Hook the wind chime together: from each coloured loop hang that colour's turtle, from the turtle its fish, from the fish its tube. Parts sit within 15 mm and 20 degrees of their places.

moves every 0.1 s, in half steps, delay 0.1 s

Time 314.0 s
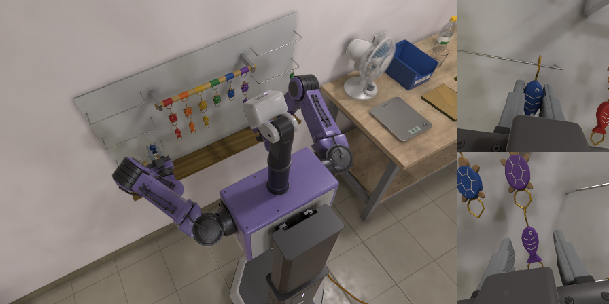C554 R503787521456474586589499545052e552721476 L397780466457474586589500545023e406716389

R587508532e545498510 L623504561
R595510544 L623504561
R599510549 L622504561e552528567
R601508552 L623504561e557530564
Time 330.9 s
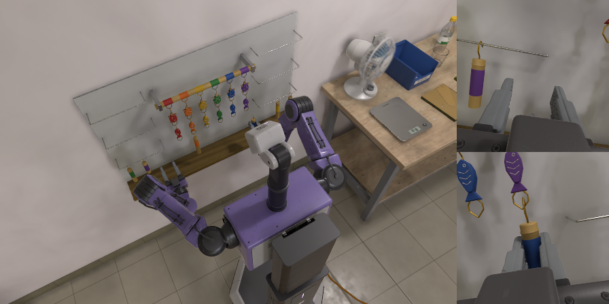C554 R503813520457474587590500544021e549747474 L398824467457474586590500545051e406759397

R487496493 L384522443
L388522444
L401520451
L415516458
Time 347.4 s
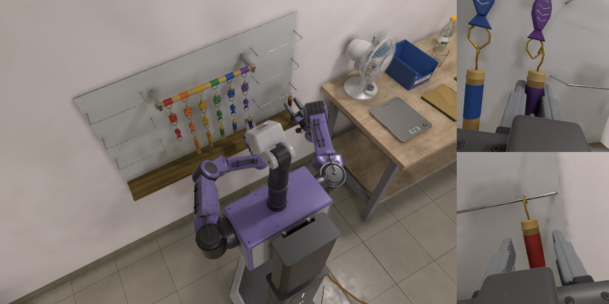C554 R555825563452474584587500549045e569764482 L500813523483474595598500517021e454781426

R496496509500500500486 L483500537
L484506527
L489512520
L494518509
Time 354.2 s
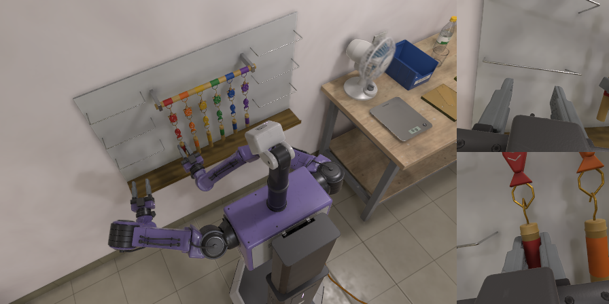C554 R418814491449474582585500552021e517785457 L374816444484474595599500517051e392755355

R500506500500500500530
hold
hold
hold
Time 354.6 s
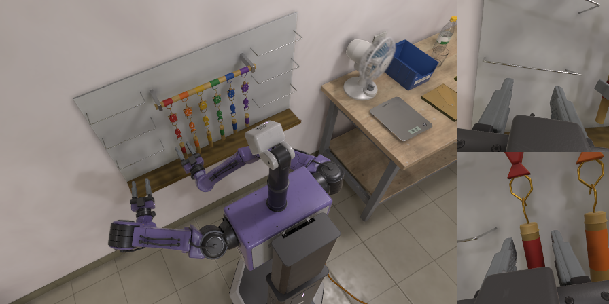C554 R417816491449474582585500552051e516787456 L374816444484474595599500517051e392755355

R500500498
R504500493e503504503
R510500482e508504508
R517500469e513506513
R525500454
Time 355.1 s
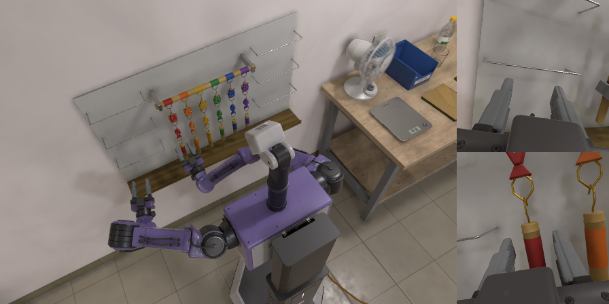C554 R418816489449474582585500552051e517787457 L374816444484474595599500517051e392755355

R533500444500500500500
R539500437
R542500440e499476504
R541502448e506488508
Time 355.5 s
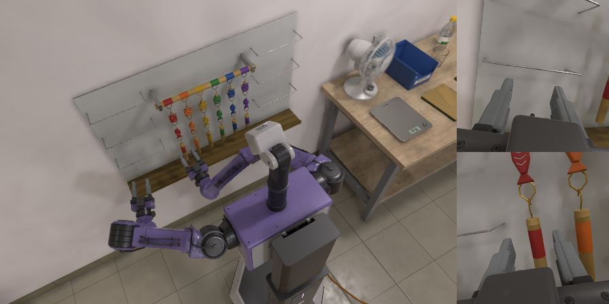C554 R424816479449474582585500553051e518785459 L374816444484474595599500517051e392755355

R532500460e508502508
R523500472e510506509
R514500485
hold
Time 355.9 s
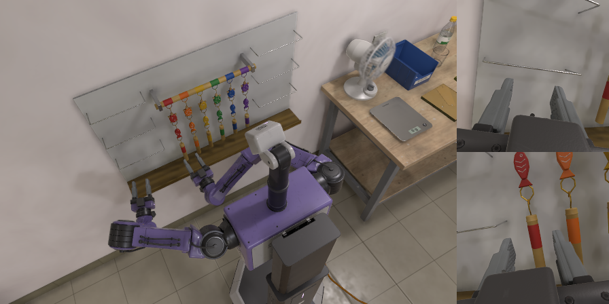C554 R429816472449475582585500553051e519784460 L374816444484474595599500517051e392755355

hold
hold
hold
hold
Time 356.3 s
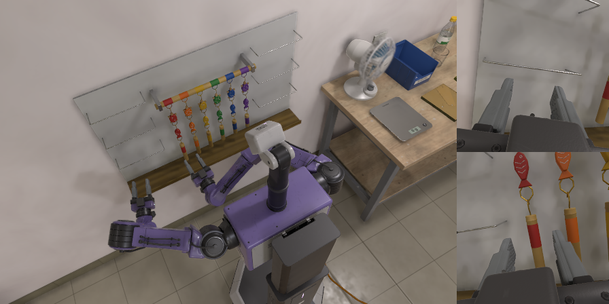C554 R430816472449474582585500552051e519784460 L374816444484474595599500517051e392755355

hold
hold
hold
hold
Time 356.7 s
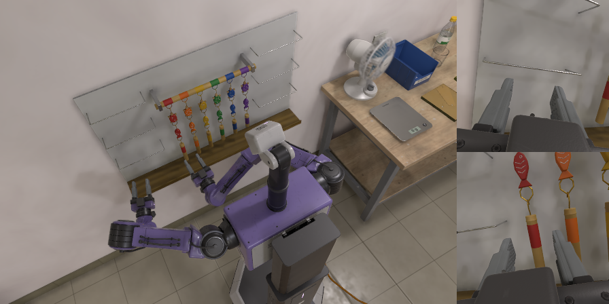C554 R430816472449474582585500552051e519784460 L374816444484474595599500517051e392755355

done
